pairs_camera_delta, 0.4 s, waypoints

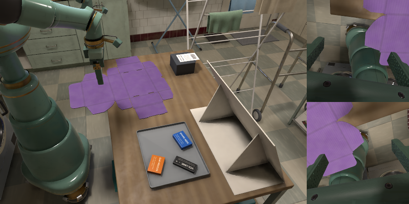R -209 -118 872, 1 74 68, 14 67 -73, 110. L -320 -338 1149, 0 74 68, 13 67 -73, 110. Base. Camera 726, 0 -74 -68

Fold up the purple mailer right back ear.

R: position x=+1 y=+1 z=+0 | L: position x=+1 y=+0 z=+0 rotation rx=+0.0 ry=+0.0 rz=+0.0 | base forward=+39 left=-77 turn_left=+9.2
